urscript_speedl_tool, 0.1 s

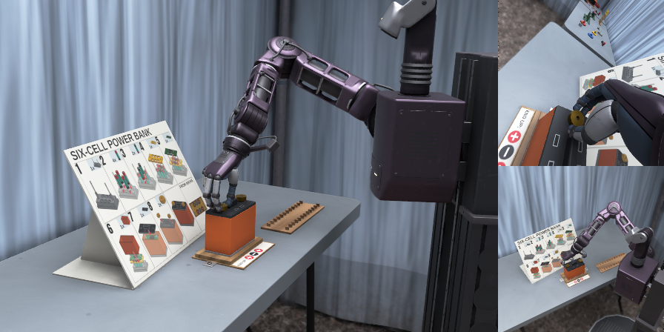R -48 379 1214, 0 100 -1, -69 0 -72, 22, tips 13 22 104, 20 56 106, 5 57 105, -9 34 55, -18 33 50. Base. Camera 505, 1 23 97, 100 -3 0

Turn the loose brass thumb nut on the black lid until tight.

speedl(in_tool([0.000, 0.000, 0.000, 0.00, 0.00, 1.13]), a=5)
rq_move(241)
set_thumb([0.010, 0.046, -0.021])
set_index([-0.001, -0.030, -0.009])
set_middle([0.000, -0.023, -0.010])
set_ring([0.000, 0.000, -0.020])
set_little([0.000, 0.000, -0.010])
set_base([0.000, 0.000, 0.00])
